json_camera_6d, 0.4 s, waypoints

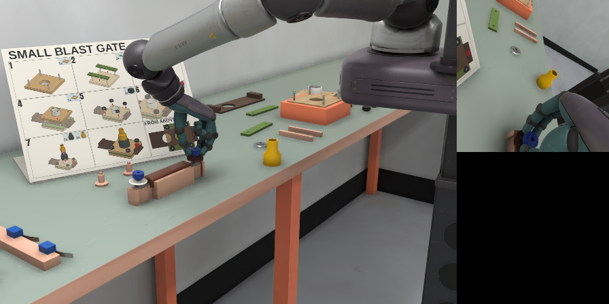R -73 -6 1206, 1 95 32, 87 -16 46, 13, tips 16 32 124, 24 59 125, 7 61 126, -10 43 56, -22 42 51. Base. Camera 448, 0 -95 -32
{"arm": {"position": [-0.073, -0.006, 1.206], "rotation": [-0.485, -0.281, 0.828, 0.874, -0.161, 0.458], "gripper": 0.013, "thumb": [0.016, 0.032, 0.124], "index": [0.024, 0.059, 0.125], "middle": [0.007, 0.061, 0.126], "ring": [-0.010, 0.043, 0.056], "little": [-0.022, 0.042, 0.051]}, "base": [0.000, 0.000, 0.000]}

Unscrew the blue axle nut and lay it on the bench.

{"arm": {"position": [-0.072, -0.005, 1.205], "rotation": [0.033, -0.325, 0.945, 0.999, 0.011, -0.031], "gripper": 0.025, "thumb": [0.015, 0.025, 0.124], "index": [0.024, 0.067, 0.125], "middle": [0.007, 0.068, 0.126], "ring": [-0.010, 0.042, 0.057], "little": [-0.021, 0.041, 0.052]}, "base": [0.000, 0.000, 0.000]}
